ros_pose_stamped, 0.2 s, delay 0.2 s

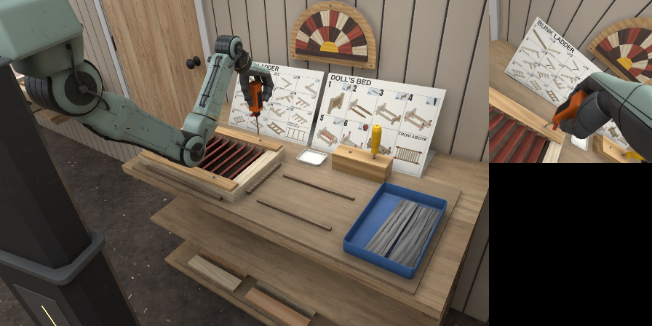R 724 -119 1070, 0 0 -100, 97 -24 0, 36, tips 20 29 148, 27 83 150, 5 84 150, -16 77 146. Camera -413 -659 1642, 73 40 -56, 41 -91 -12
pose: {position: {x: 0.7244, y: -0.1195, z: 1.0702}, orientation: {x: 0.788, y: 0.616, z: -0.001, w: 0.001}}
gripper: {position: 0.0355}
thumb: {thumb_x: 0.0199, thumb_y: 0.0290, thumb_z: 0.1484}
index: {index_x: 0.0274, index_y: 0.0833, index_z: 0.1501}
middle: {middle_x: 0.0054, middle_y: 0.0840, middle_z: 0.1502}
ring: {ring_x: -0.0158, ring_y: 0.0771, ring_z: 0.1456}

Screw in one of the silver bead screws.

pose: {position: {x: 0.7242, y: -0.1207, z: 1.0635}, orientation: {x: 0.785, y: 0.619, z: 0.001, w: 0.009}}
gripper: {position: 0.0206}
thumb: {thumb_x: 0.0237, thumb_y: 0.0676, thumb_z: 0.1343}
index: {index_x: 0.0265, index_y: 0.0586, index_z: 0.1426}
middle: {middle_x: 0.0061, middle_y: 0.0699, middle_z: 0.1457}
ring: {ring_x: -0.0158, ring_y: 0.0776, ring_z: 0.1457}
